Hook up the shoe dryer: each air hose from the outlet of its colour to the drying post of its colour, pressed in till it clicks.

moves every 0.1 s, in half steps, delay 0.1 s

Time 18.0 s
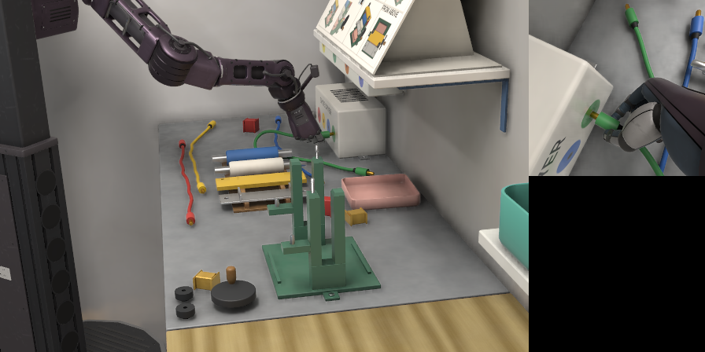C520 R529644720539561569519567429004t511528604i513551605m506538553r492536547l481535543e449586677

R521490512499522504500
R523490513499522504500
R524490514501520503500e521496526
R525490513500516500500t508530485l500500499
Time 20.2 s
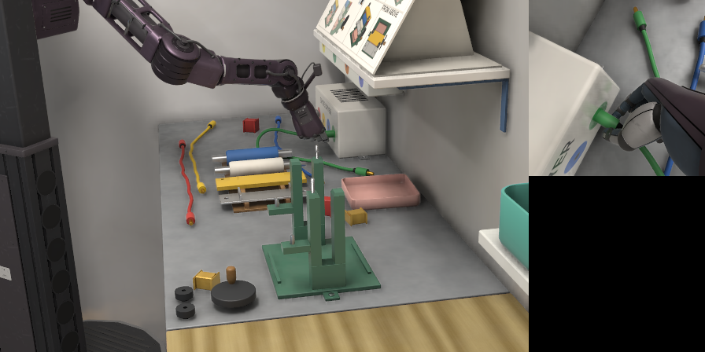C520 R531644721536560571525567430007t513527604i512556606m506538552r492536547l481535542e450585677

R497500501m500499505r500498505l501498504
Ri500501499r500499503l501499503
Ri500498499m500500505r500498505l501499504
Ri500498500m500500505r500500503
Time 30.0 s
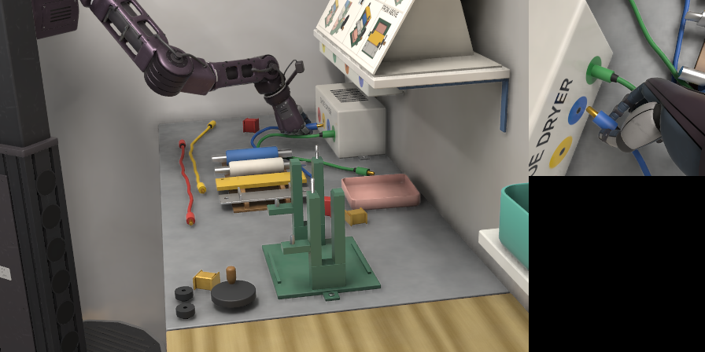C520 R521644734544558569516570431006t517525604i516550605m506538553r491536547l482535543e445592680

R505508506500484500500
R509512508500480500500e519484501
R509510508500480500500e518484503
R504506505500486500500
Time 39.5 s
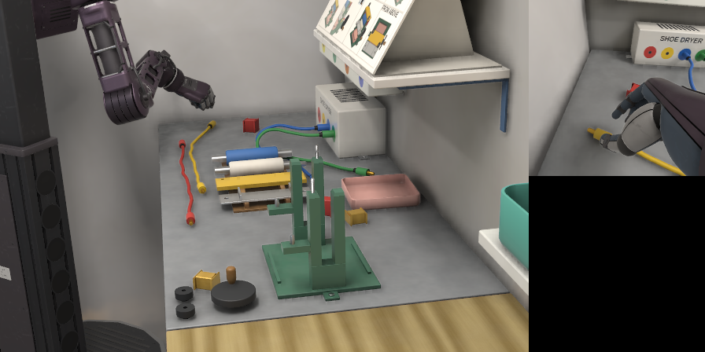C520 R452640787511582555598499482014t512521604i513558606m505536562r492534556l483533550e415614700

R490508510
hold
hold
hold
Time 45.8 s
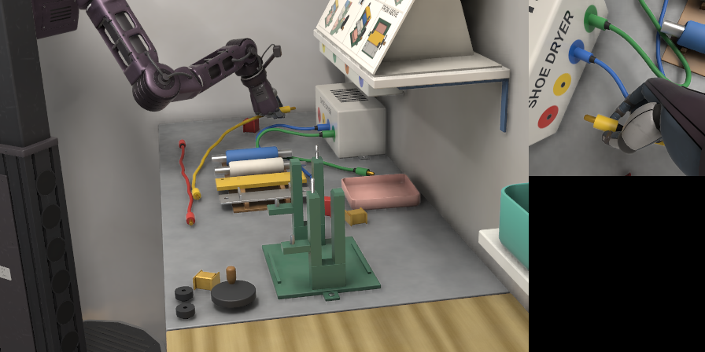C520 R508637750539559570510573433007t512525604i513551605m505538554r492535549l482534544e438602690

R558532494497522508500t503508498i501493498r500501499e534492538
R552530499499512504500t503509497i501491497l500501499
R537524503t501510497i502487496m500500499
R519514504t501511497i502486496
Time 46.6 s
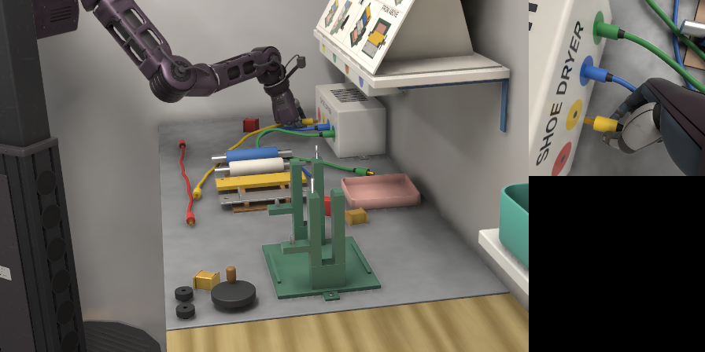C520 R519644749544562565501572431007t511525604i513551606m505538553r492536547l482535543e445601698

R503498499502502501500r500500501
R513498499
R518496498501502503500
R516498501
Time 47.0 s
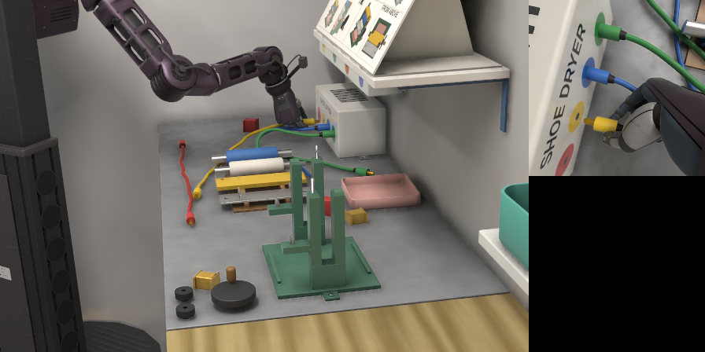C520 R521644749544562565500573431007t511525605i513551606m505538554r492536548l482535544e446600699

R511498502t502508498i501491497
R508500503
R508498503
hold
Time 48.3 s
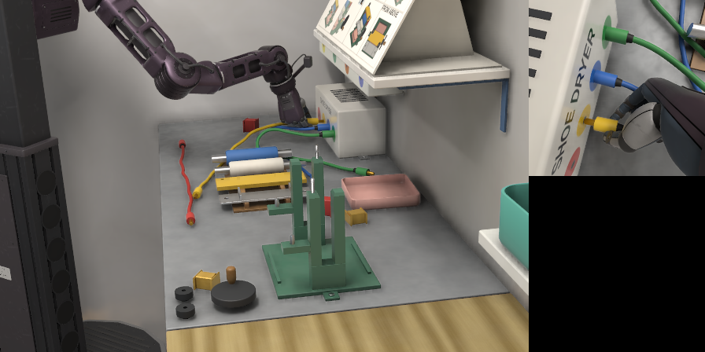C520 R522644749544562565499573431006t511526604i513550606m505538553r492536547l481535543e446600699

Rr499500500
Rt502508498m500500501r500499501l501500501
hold
hold
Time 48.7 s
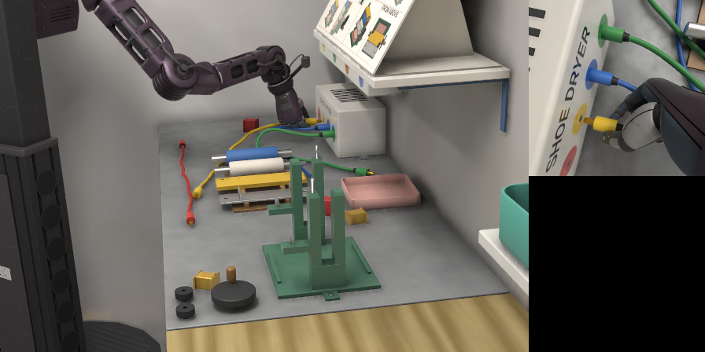C520 R521644749544562565499573431006t512525605i514551605m505538553r491536548l482535543e446600699

R498498499
R501496498
R503496499
R506498502
R509500501
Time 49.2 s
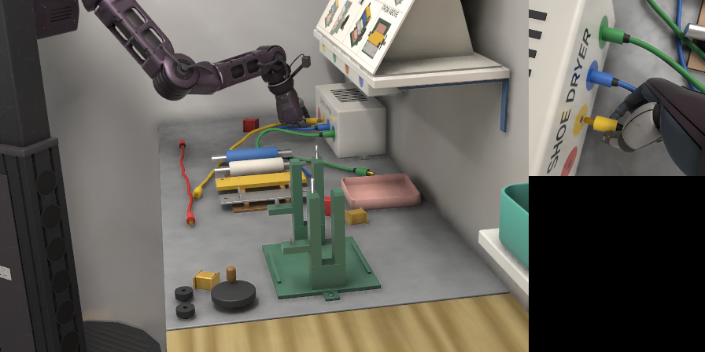C520 R522644749544562565499573431006t512525605i514551605m505538554r492535548l482535544e447600700

R511498502
hold
hold
hold
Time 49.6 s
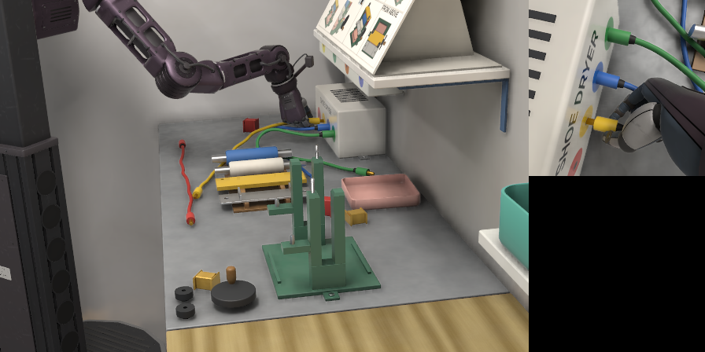C520 R524644749544562565499573431006t511525605i514551605m505538554r492535548l482535544e448599700

R503500502t503512497i501487496
R507500505500502500500t503516495i502483494
R512498508499508502500t503517495
R513498509499514504500t505520493i504480492m500500499r500501499l500500499
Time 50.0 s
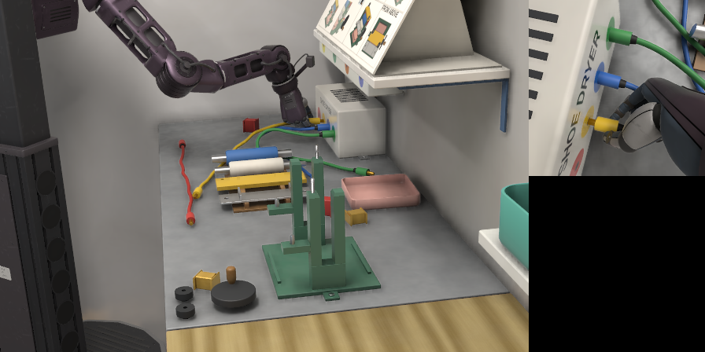C520 R525644749545563564496572431005t509526604i513551606m505538554r492535548l482535544e448599702

R518496513498520506500t506523492i504477490
R521494512498522506500t507525490i505473487
R520494514500522507500t508527488i506471485
R523492513500522507500t510529486i507467482
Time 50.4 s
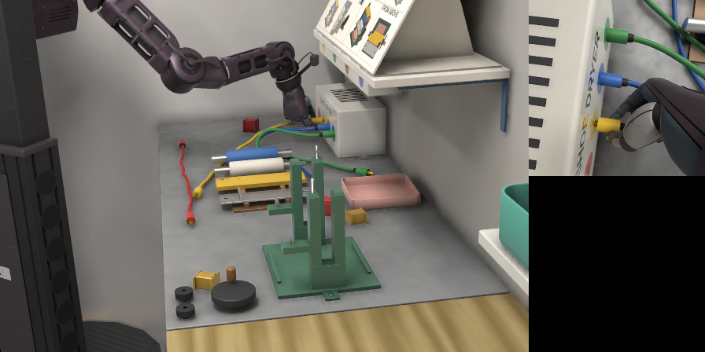C520 R527643750549566557484571432003t507529603i513552606m505538553r492536547l482535543e451598708

R524492514499520504500t509530485i507465481
R524492514499516502500
R523494513500510500500i508463479
hold
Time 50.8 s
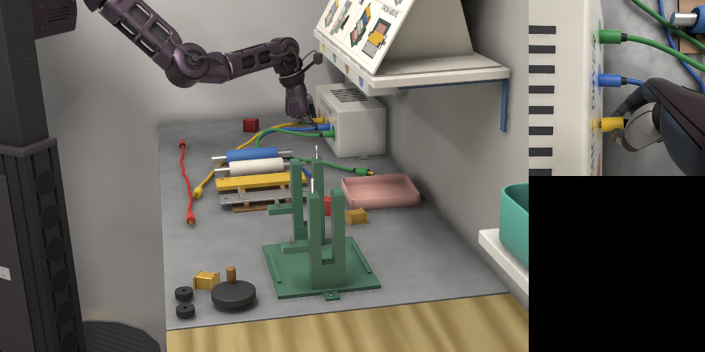C520 R528643750552568551474570433000t503535601i512556607m505538553r492536547l482535543e453596712

hold
hold
R510500507502484489500t512522489i508461481e499500480
R504502505503470485500t511515494i506467486m500500502r500499501l500500501
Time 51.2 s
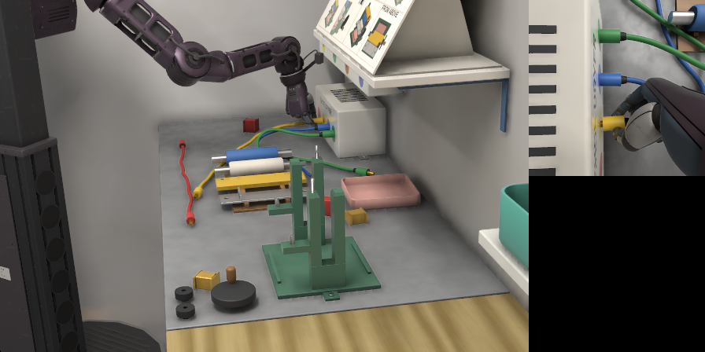C520 R528643751552568552476570433000t504536601i512557607m505538553r492536547l482535543e453596712

R496502502504460483500t509500501i503485495m500500504r500498503l500499503
R492502502504462483500t507489503i501498498m500498507r500498507l501497505
R489502502502474487500t506489502i500501499m500499507r500499504l501498505
R486502500501486491500t505490501l500499504
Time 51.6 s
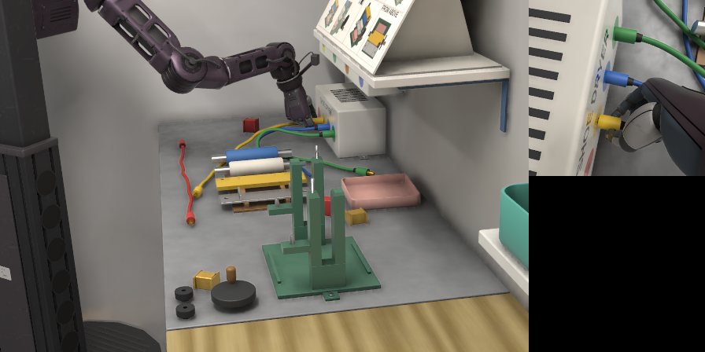C520 R527644751545562564498572431008t512526604i513556605m506536560r492534553l482533548e450598703

R479504495502492494500t502495501r500500502
R474504492502494494500t500505500m500500501r500500503
R478504492501496496500t499506500
R485502494t499506500
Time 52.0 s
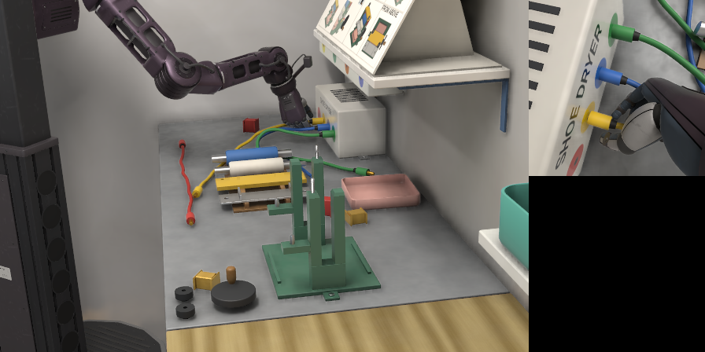C520 R522644749544560567504573432008t513526604i513557606m506536562r492534555l482533550e446600699

R492502497501498498500t500505500
Rt500504500
Rt500505500
Rt500504499i500494499
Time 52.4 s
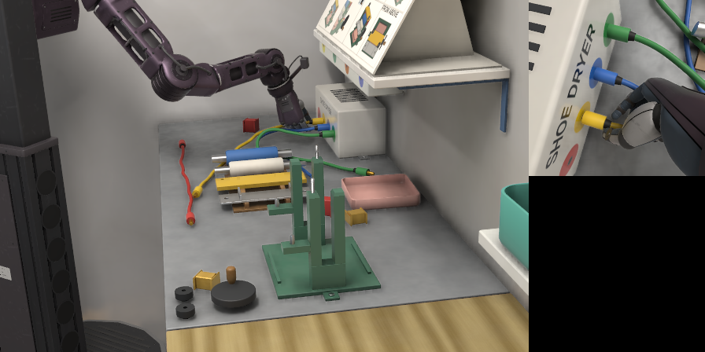C520 R522644749544559567505573432004t513529605i513557606m506536562r492534555l482533550e445600698

R501498503499504502500t501515494i502483495m500501498r500500498l501501499
R503498502498508503500t503526488i505473489m500500497l501500498
R507496505499514504500t504531483i506473485r500500497l501500498
R513492506499518504500t504527486i505476488m500500497l500500498
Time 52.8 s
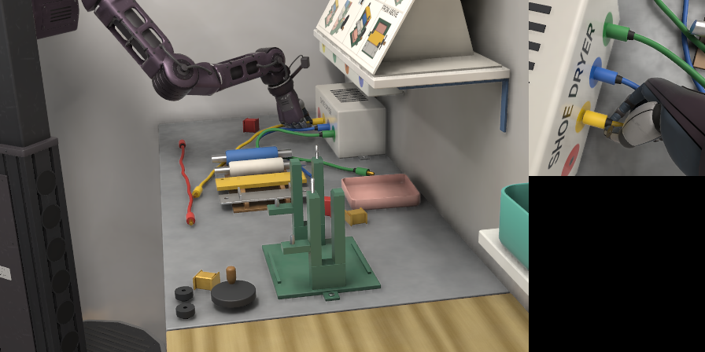C520 R522644750546561565501573431000t513532604i513549604m506536559r492534553l482533548e446600700

R518492510498520506500t504530483i505474485r500500498l500500498
R522492510498520506500m500500497r500500498
R525490510499520504500i506473485r500500498l501501498
R526490511499520504500m500500497r500500498
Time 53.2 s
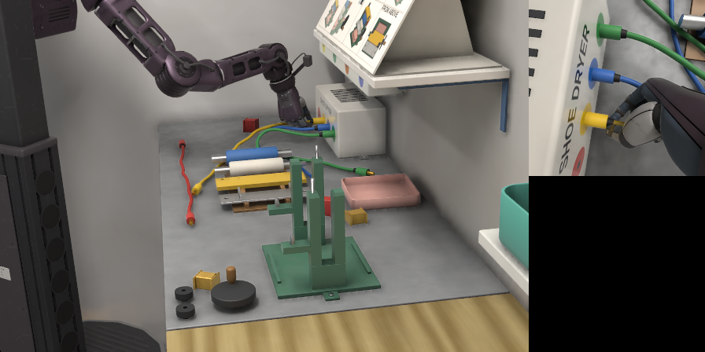C520 R524644751551564557487572432000t509536602i513551604m506536556r492534551l483534546e448599706

R526490511499518504500t507527485r500500498l500500498
R528490509501514503500r500500498l500500498
Rt508525486m500501498
hold
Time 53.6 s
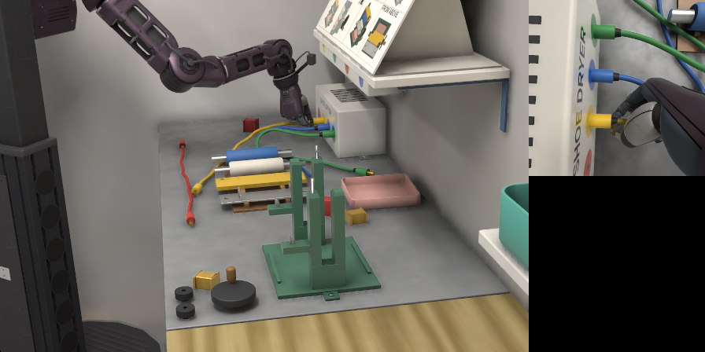C520 R525643751552567553479571433000t507539601i513554605m506537553r492534549l482534544e450598710

R523492506501502496500t509523487r499501499l500501499
hold
hold
R513496502502484489500
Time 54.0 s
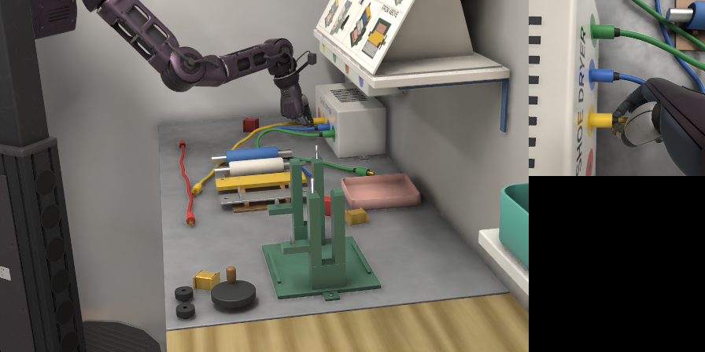C520 R525643751553567552478571433000t506540601i513555605m506538553r491535548l482535543e450598710

R503500499503470485500i507467484r500501499e491504457
R497502498504460481500
R489502498503462482500
R491500499502474487500
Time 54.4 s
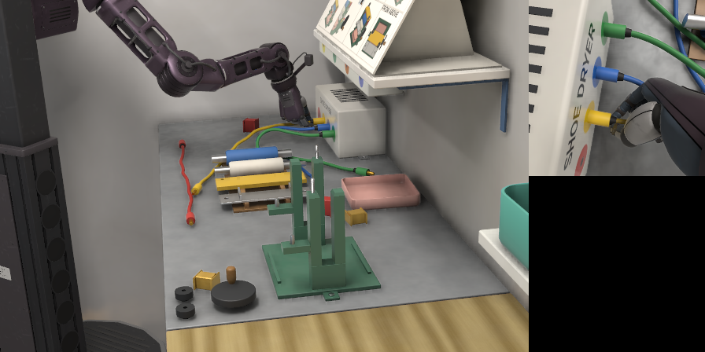C520 R523644751546561564499573431000t509537602i513552605m506537552r491536547l482535543e448600702

hold
hold
Rt506519491i505476489r500501499l500501500
R496498502500498500500t505514494i504480492
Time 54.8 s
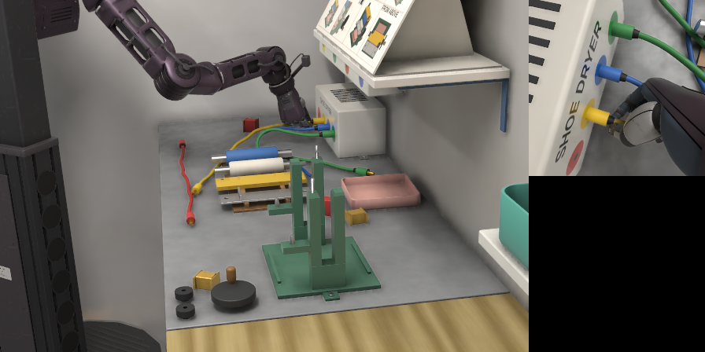C520 R523644751545560567504573432000t510537602i513552605m506537552r491536547l482535543e447600700

Rt505518492i504477490
Rt504521489i503474488
Rt503524486i501471485
Rt505527484i504469483
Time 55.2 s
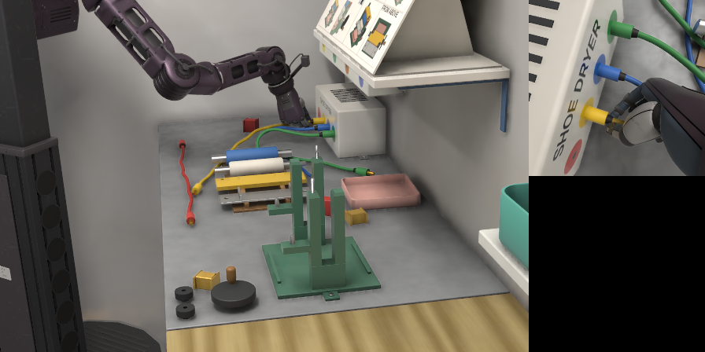C520 R523644751544560567505573432000t511536603i514552605m506537552r492536546l482536543e447600700

Rt505523487i505472485m500500501r500500501l500499501
R497500501t503509496i502484494m500498503r500498503
Rt502491501i500500499m500499505r500498507l501497504
R497502498t502485502i500506501m499500508r500499504l501498506
R498502496t502484502i500507501r500500502
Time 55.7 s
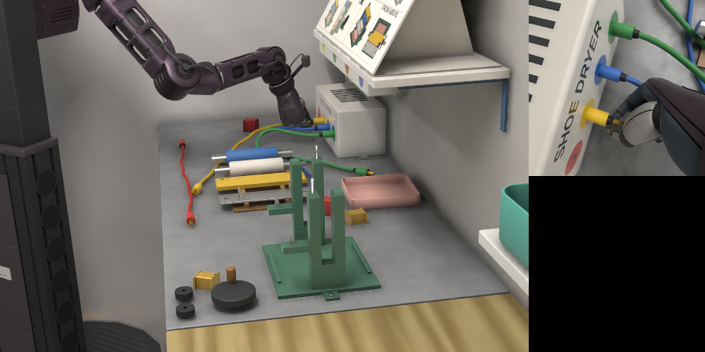C520 R523644751544560567505573432003t512529604i513553605m506536558r492534552l482533547e447600700

R497500493t500490501r500500502l500500503
R494492491t500497500m500500502
R488480489i500500499l500500501
R476466486499496497500r500500502
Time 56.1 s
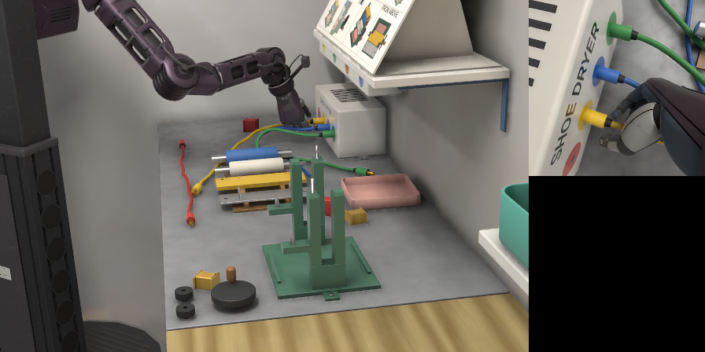C520 R522643749544560567505573432015t513520605i513559606m505536562r492534554l482533550e446600698

R462450478498488496500
R447444478497478491500
R435450484495472482500r500499501e465492427
R432464492495470475500e457494432
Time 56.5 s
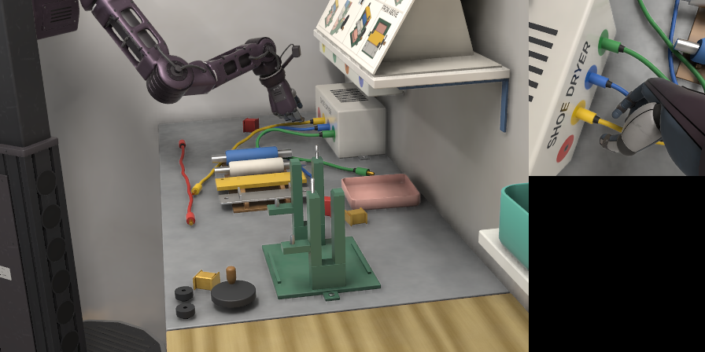C520 R514634746540559570514572432014t513520604i513558605m505536562r492534555l482533550e441599686

R433474495496472471500e451496437
R437482496495472472500
R437488496493468475500
R440490495490466479500
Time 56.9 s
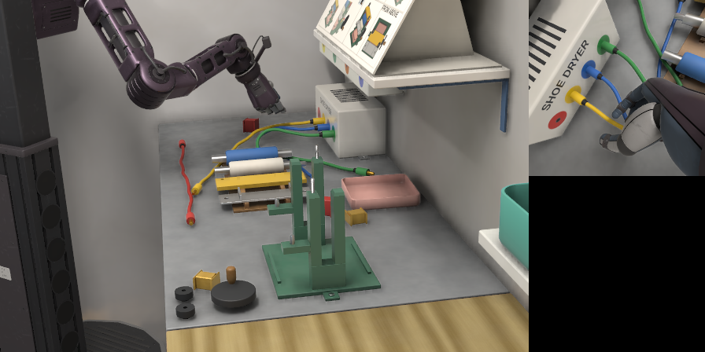C520 R502629745537555575540564434014t513520604i513558605m505536562r492533556l482533550e432598675

R442494496489466480500
R442496496491466482500
R442500499491464482500e475474456
R444502500490464483500e479472456
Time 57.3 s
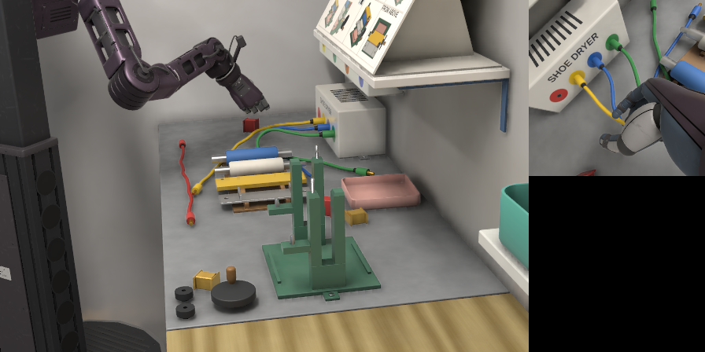C520 R489628744524556579565551444014t513520604i513558605m505536562r492533556l482533550e425594666

R446504501488464482500e483472461
R444506500488464482500
R444506500488466482500
R443506502489466485500
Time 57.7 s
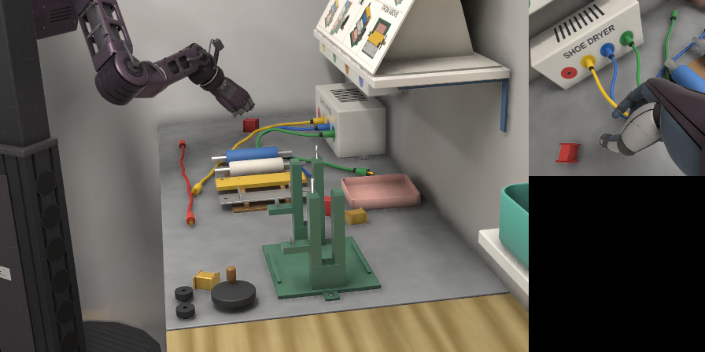C520 R478629743512560579582538458014t513520604i513558605m505536562r492533556l482533550e421590659

R443506502487466484500
R444506503488466482500
R442508503488466482500e486476478
R439510504486466481500
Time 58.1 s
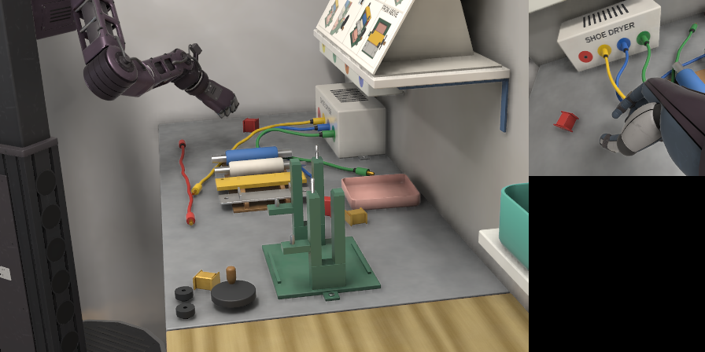C520 R468631743503565576592527473014t513520604i513558605m505536562r492533556l482533550e417586655

R436512504486466481500
R434512503486466481500
R433512505486468481500
R430518503484468481500
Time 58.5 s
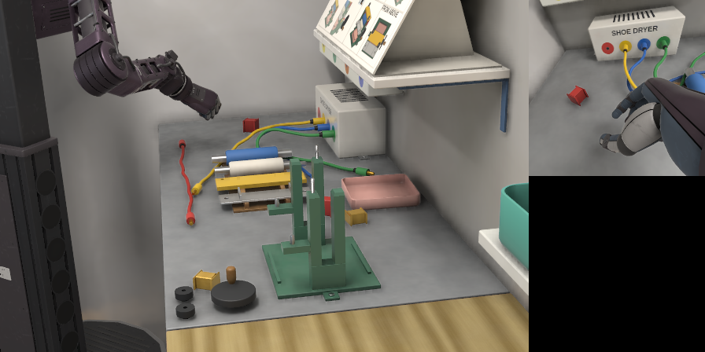C520 R455633744495572569599513493014t513520604i513558605m505536562r492533556l482533550e413583652

R429522504482470480500e477498494
R432524504483472483500
R441524505480476486500
R453524504483482493500
